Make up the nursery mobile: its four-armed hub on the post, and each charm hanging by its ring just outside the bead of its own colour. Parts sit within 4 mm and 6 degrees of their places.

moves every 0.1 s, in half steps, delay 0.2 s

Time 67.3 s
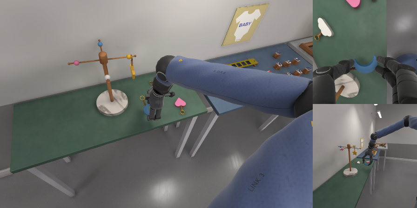C554 R504695386483596522516525404058t500460676i515541678m485540678e587565296

R439466465549498536500
R440462463552500535500
R443462462551500532500e554602409
R447460462550500529500e539594426
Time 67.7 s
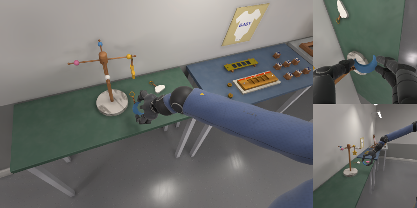C554 R490687380460576552507559419058t500460676i515541678m485540678e605580274

R452456462547500526500e528594440
R457454461546504521500
R458450459546506516500
R461446458544506515500
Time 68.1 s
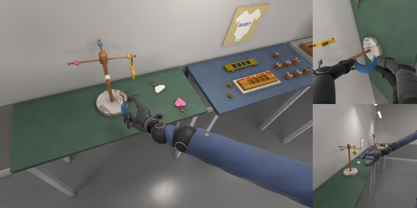C554 R478677373448544573492583445058t500460676i515541678m485540678e613599259

R459446462541506512500
R462448470537508507500
R468464488526508506500e479564528
R478480504515504505500e482536527
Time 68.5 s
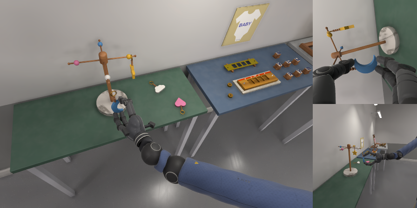C554 R470665365449515585482594473058t500460676i515541678m485540678e613617257

R486492506508502502500
hold
hold
R496496498502500501500
